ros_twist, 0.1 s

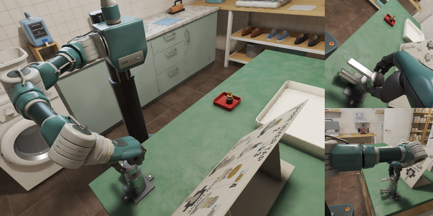R 585 -236 132, -1 -1 -100, -20 98 -1, 33, tips 15 20 125, 24 68 125, 5 68 125, -10 43 56, -22 42 51. Camera 955 -288 602, -70 36 -62, 54 84 -12

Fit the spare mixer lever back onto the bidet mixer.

twist: {linear: {x: 0.000, y: -0.001, z: -0.021}, angular: {x: 0.00, y: 0.00, z: 0.00}}
gripper: {position: 0.019}
thumb: {thumb_x: 0.000, thumb_y: 0.000, thumb_z: 0.000}
index: {index_x: 0.000, index_y: 0.000, index_z: 0.000}
middle: {middle_x: 0.000, middle_y: 0.000, middle_z: 0.000}
ring: {ring_x: 0.000, ring_y: 0.000, ring_z: 0.000}
little: {little_x: 0.000, little_y: 0.000, little_z: 0.000}
